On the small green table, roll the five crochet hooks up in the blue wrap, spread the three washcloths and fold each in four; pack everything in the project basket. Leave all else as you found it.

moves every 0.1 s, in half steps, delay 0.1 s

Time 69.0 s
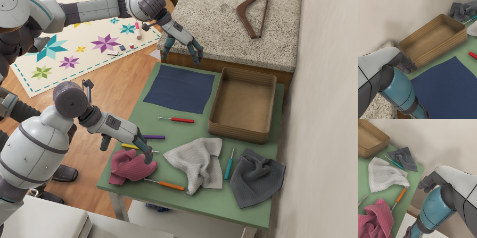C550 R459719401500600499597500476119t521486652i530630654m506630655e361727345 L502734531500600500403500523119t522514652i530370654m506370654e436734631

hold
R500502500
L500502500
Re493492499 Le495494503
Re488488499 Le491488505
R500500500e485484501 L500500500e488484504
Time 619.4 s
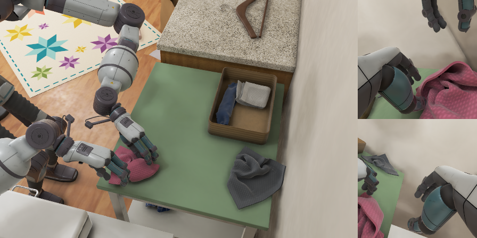C550 R449739391538591485585459467055t521521653i530596654m506596654e307736358 L470760424542582461440557556042t522473653i530411655m506411654e445720575

L500500500
hold
hold
L498506501501502502500t500497500i500502500m500502500
L496510502502502504500t500496500i500503500m500501500
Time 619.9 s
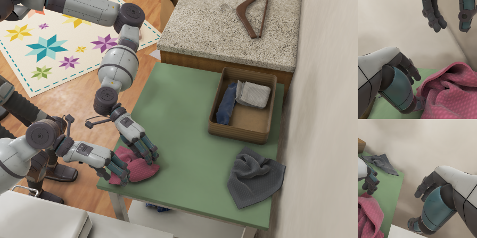C550 R449739391538591485585459467055t521521653i530596654m506596654e307736358 L470760424542582461440557556042t522473653i530411655m506411654e445719575

L497510504502500504500t500499500i500501500m500501500
L497508504t500498500i500503500m500504500
L499508503t500497500i500505500m500505500
L501506502m500505500
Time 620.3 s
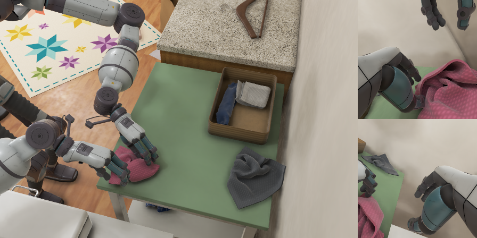C550 R449739391538591485585459467055t521521653i530596654m506596654e307736358 L469761425540583462439555557035t522469653i530413655m506413654e445719576

Lt500498501i500505500m500505500
L504502500t499498501i500505500m500505500
L504500500t499498500i500505500m500505500
L504498500t499496500i500505500m500505500
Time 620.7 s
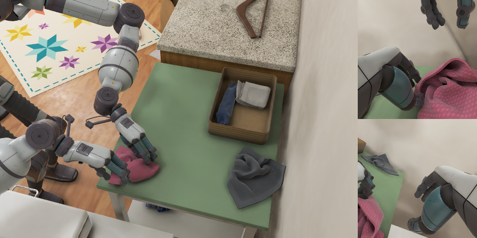C550 R449739391538591485585459467055t521521653i530596654m506596654e307736358 L469762425540584462439555557024t522464653i530420655m506420655e445720576

L503498501t500496500i500505500m500505500
L503496501t500496500i500505500m500505500
Lt500496500i500505500m500505500
Lt500496500
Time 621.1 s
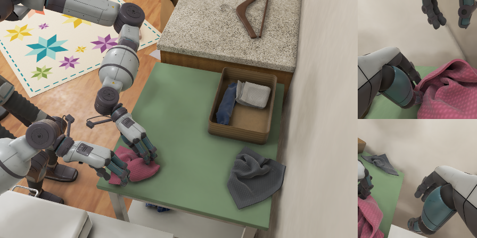C550 R449739391538591485585459467055t521521653i530596654m506596654e307736358 L470762425540584462439555557015t521461653i530425655m506425655e445719576

Lt500496500i500504500m500504500
Lt500495500i500506500m500505500
Lt500494500i500507500m500506500
Lt500494500i500508499m500506500
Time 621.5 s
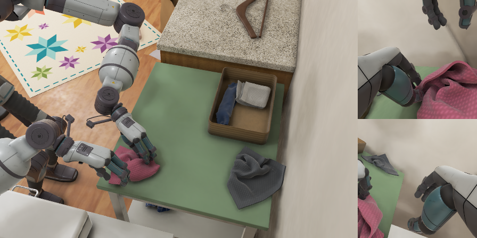C550 R449739391538591485585459467055t521521653i530596654m506596654e307736358 L470761425540583462439555557005t522457654i530430655m506431655e445719576

Lt500493499i500508498m500506499
Lt500493498m500503499
Lt501484495i499512496m500505497
Lt502476492i498517494m501508496
Lt502474491i498519493m501508496
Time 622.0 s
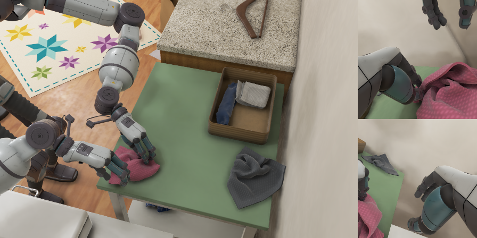C550 R449739391538591485585459467055t521521653i530596654m506596654e307736358 L470761425540583462439555557001t522456654i530434656m505436655e445719576

Lm501508496
Lt502473490i500518493
Lt503473490
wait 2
L500496500
L499492503503500501500
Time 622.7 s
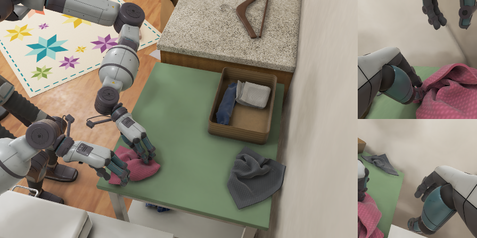C550 R449739391538591485585459467055t521521653i530596654m506596654e307736358 L470761425540583462439555557000t522456654i530436655m506437655e445719576

L498484505504500503500e512476501
L499480507505500504500
L499474512506500506500
L500472516506500506500
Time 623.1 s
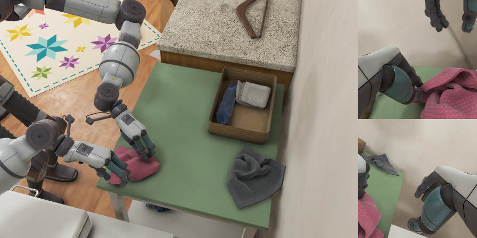C550 R449739391538591485585459467055t521521653i530596654m506596654e307736358 L470758427538585464438552559000t522456654i530436655m506437654e447716576

L499474519506498506500
L498476522505496504500
L496478522505494504500e507476510
L497482524505494504500
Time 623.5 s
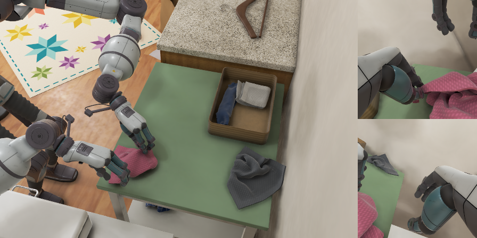C550 R449739391538591485585459467055t521521653i530596654m506596654e307736358 L469753431535588468435548559000t522456654i530436655m506437654e448711579

L498482522505494504500
L497486520505494504500
L499490514
L499494507503498501500
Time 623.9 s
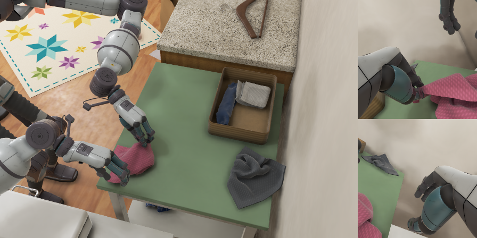C550 R449739391538591485585459467055t521521653i530596654m506596654e307736358 L469749436534590472431544557000t522456654i530436655m506437654e449707581

hold
L500498500
hold
hold
L497500504
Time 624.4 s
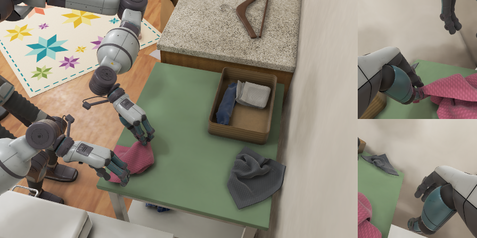C550 R449739391538591485585459467055t521521653i530596654m506596654e307736358 L469749436534590473431544557000t522456654i530436655m506437654e450706581

L498500508500498500500
L495502516500496500500
L492502523500496500500e497500515
L491502530500494500500e495500521
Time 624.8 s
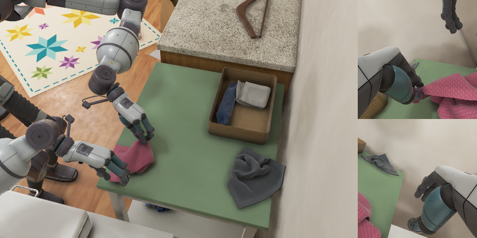C550 R449739391538591485585459467055t521521653i530596654m506596654e307736358 L468749438534590473430544556000t522456654i530436655m506437654e449707583

L491500534500492500500e494502523
L487502534501492502500e493506522
L486504533501492502500e492508520
L485506531500492500500e492508518
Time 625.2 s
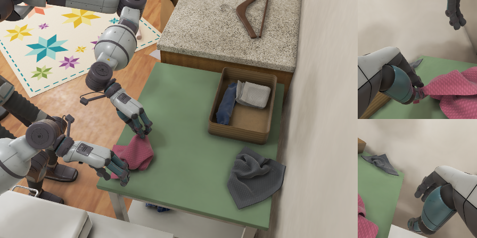C550 R449739391538591485585459467055t521521653i530596654m506596654e307736358 L466749445535590475427544553000t522456654i530436655m506437654e448707587

L482506530500492500500e492510515
L478508527500490500500e494512510
L475510525500490500500
L474512523500490500500
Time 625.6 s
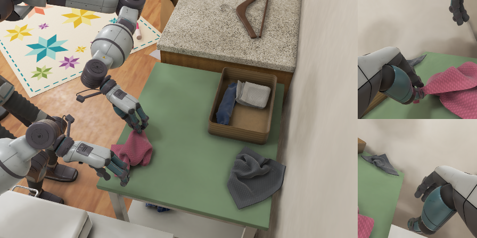C550 R449739391538591485585459467055t521521653i530596654m506596654e307736358 L462750452537590476424544548000t521456654i530436655m506437654e446710591

L473514521502490499500
L472514520502490499500
L473514517501490502500e494516494
L473514517501492502500e495512496
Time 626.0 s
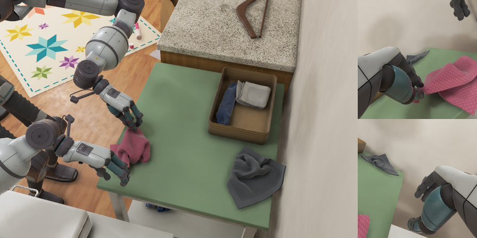C550 R449739391538591485585459467055t521521653i530596654m506596654e307736358 L456753456539590479421544542000t521456654i530436655m506437654e444714591

L473516517502494499500e495516498
L472520515502496499500e494518501
L473520512
L474520511
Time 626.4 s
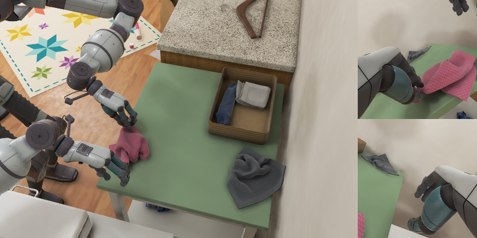C550 R449739391538591485585459467055t521521653i530596654m506596654e307736358 L450756460539590481419544539000t521456654i530436655m506437654e443718591

L474524511
L476522510
L480518509
L485512506e498504501
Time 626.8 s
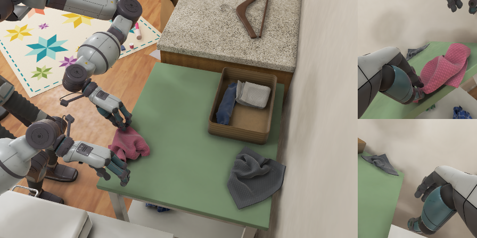C550 R449739391538591485585459467055t521521653i530596654m506596654e307736358 L445761462539590481419544539000t521456654i530436655m506437654e441722592

L490508503
hold
hold
hold
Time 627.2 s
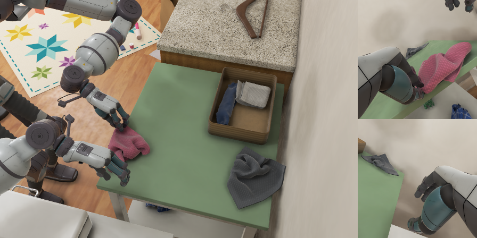C550 R449739391538591485585459467055t521521653i530596654m506596654e307736358 L443763463539590481419544539000t521456654i530436655m506437654e440722592

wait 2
L496508505
L490514507t502476492i499514494m500506497
L490512507t501487496i500504498m500499499
L495508503t500493499i501499500m500498500
L496508502t500499499i501494500m500494500
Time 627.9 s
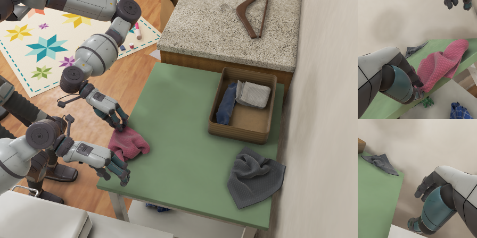C550 R449739391538591485585459467055t521521653i530596654m506596654e307736358 L441765464539590481419544539000t521455654i529434656m505437654e439724593

L496508502t500496499i500500498m500497500
L495506503t500500499i500498498m500494500
L495506503t500499499i500501498m501497500
L495508503t500503499i500497498m501494500
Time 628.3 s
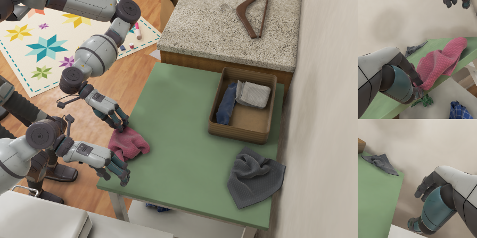C550 R449739391538591485585459467055t521521653i530596654m506596654e307736358 L441766464539590481419544539002t521453654i530430655m505432654e438725594

L495508503
L494506501t500506499i499494499m500494500
L494506501t500505500i500496501m500495500
L496506502t500507501i500495502m500492500e500498500
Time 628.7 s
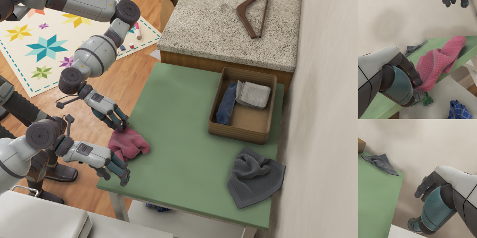C550 R449739391538591485585459467055t521521653i530596654m506596654e307736358 L439767465540590481419544539011t521456653i530426653m506424654e438726594

L496504502m500493500e501498502
L496504502t500507501i500493501m500491501
L495506503t500502500i500496500m500496500
L495504503t500504500i500494500m499495500
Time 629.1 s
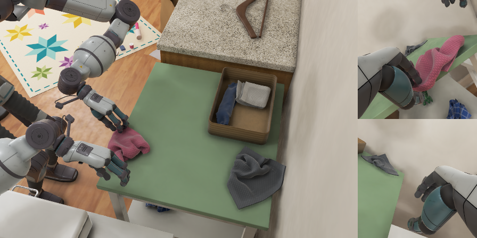C550 R449739391538591485585459467055t521521653i530596654m506596654e307736358 L438768466539590481419544539025t521464653i530420655m506415654e438726594

L495504503t500502500m499498500
L495504503t500505500i500494500m499496501
L496504502t500508500i500491500m500494501
Lt500510500i500488499m500491500
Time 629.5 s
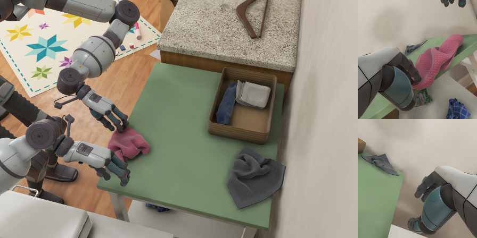C550 R449739391538591485585459467055t521521653i530596654m506596654e307736358 L437768466540590481419544539035t521467653i530414655m505410654e437727594

Lt500510500i500489499m500489499
Li500497500
Lm501499500
Li500503501m501504501
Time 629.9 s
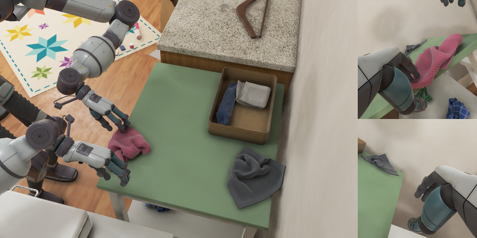C550 R449739391538591485585459467055t521521653i530596654m506596654e307736358 L437769466539590481419544539058t521479653i530401654m505399654e437727594

L498500501m500505501
Li500501500
Lm500502500
hold
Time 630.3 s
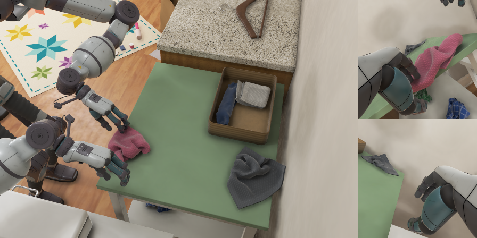C550 R449739391538591485585459467055t521521653i530596654m506596654e307736358 L437769466539590481419544539056t521480653i530404655m506403655e437727595

L500500500497500495500t501501500i500499500m500499500
L501500502492500486500e496506505
L502500504489500479500t500502500i500498500m500498500
L502502504488500477500t500502500i500498500
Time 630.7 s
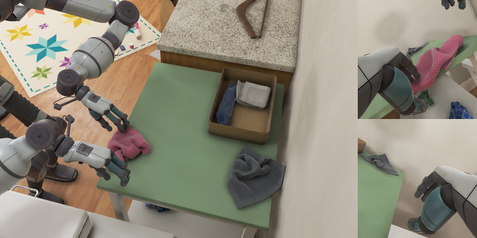C550 R449739391538591485585459467055t521521653i530596654m506596654e307736358 L437769466543588479421548538057t521480653i530404655m506403655e436728595

L501504502488500477500t500503500i500497500m500498500e488516504
L507508501489500474500
L511510499489500474500t500502500i500498500m500498500
L512512498488500477500e491514500
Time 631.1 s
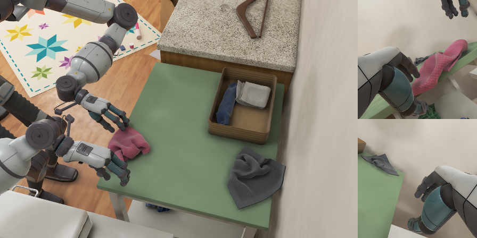C550 R449739391538591485585459467055t521521653i530596654m506596654e307736358 L439769467560575471432566532062t521483653i530401655m506401655e434731596

L517508498489500479500
L522502495492500481500
L520502494495500487500t500499500i500501500m500501500
L515502494495500491500
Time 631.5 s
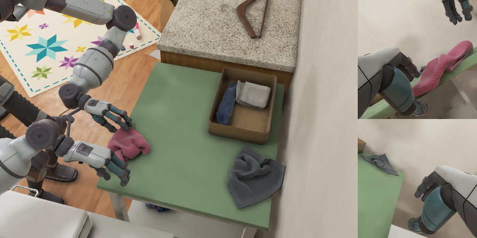C550 R449739391538591485585459467055t521521653i530596654m506596654e308736358 L442770466569565467442576528063t521484653i530400655m506400655e432733596

L510500497496500493500t500497500i500503500m500503500
L504496500t500495500m500502500
L500494500500500500500t500499500i500501500
L498490501502500504500t500497500i500503500m500504500
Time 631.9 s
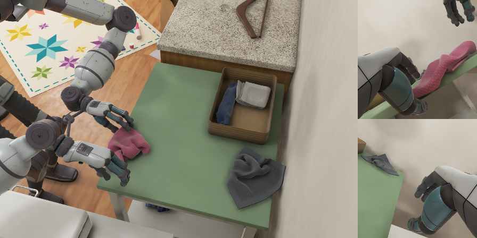C550 R449739391538591485585459467055t521521653i530596654m506596654e308736358 L445769465572560466446580526057t521480653i530403655m506402655e432734596

L496490502502500504500t500496500i500505500m500505500e506490499
L496490502503500505500i500505500m500505500
L496492500502500508500t500496500i500505500m500505500
L496492500503500510500i500502500m500501500
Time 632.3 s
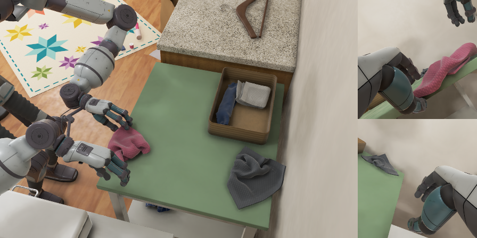C550 R449739391538591485585459467055t521521653i530596654m506596654e307736358 L444767465570563466443578527049t521477653i530407655m506408655e433732596

L496492500506500511500t500493499i500505499m500503499
L500490500506500511500t500499500i500503500m500502500
L502490499507500512500i499500500m500501500
L504492498507500512500t500495499i500503500m500502500
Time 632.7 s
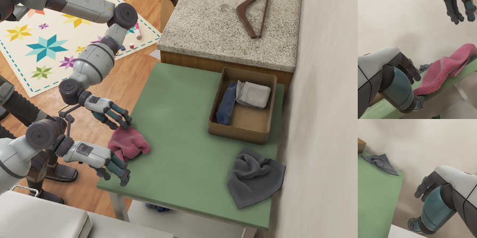C550 R449739391538591485585459467055t521521653i530596654m506596654e307736358 L443766465566568468438573529041t522472653i530412654m506411654e434731597

L504490498507500512500t500499500i500501500m500501500e512482496
L506490499505500513500i501500500e512480498
L506492499506500511500t500494499i500504499m500503499
Lt500500501i500501500m500501500
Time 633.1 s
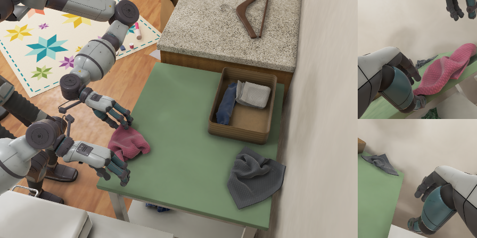C550 R449739391538591485585459467055t521521653i530596654m506596654e307736358 L444764465558576472431564533039t521472653i530412654m506412654e436727596

L500498500501500502500t500497500i500502500m500501500
Lt501492498i500505499m500503499
L500500500t500501500i500499500m500501500
L500500500502500504500t500501501i500500501m500502501
